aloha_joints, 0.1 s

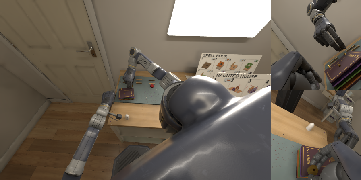R joints 53 63 -62 59 88 -113 -110, 462 -336 90, 0 1 -100, -44 90 1, 17, tips 15 29 124, 23 62 125, 6 60 125, -10 43 56, -22 42 51. L joints 6 21 -62 85 -3 -17 22, 473 -191 76, 43 -51 -74, -48 57 -67, 0, tips 21 -44 80, 18 -46 124, 6 -43 74, -10 -40 66, -22 -39 60. Torso joints 573. Base. Head -41 52. Camera 91 -52 627, 46 -41 -79, -66 -75 0
[0.112, 0.367, -1.086, 1.488, -0.050, -0.301, 0.380, 0.00, 0.021, -0.044, 0.080, 0.018, -0.046, 0.124, 0.006, -0.043, 0.074, -0.010, -0.040, 0.066, -0.022, -0.039, 0.060, 0.921, 1.105, -1.088, 1.023, 1.535, -1.966, -1.920, 0.17, 0.015, 0.029, 0.124, 0.023, 0.062, 0.125, 0.006, 0.060, 0.125, -0.010, 0.043, 0.056, -0.022, 0.042, 0.051, 0.573, 0.000, 0.000, 0.000, -0.720, 0.902]

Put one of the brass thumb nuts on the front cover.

[0.107, 0.371, -1.086, 1.484, -0.049, -0.299, 0.383, 0.00, 0.021, -0.044, 0.080, 0.017, -0.047, 0.124, 0.006, -0.043, 0.074, -0.010, -0.040, 0.066, -0.022, -0.039, 0.061, 0.898, 1.132, -1.132, 0.998, 1.564, -1.968, -1.974, 0.02, 0.016, 0.042, 0.120, 0.022, 0.054, 0.123, 0.005, 0.054, 0.123, -0.011, 0.043, 0.056, -0.021, 0.041, 0.052, 0.572, 0.000, 0.000, 0.000, -0.719, 0.902]
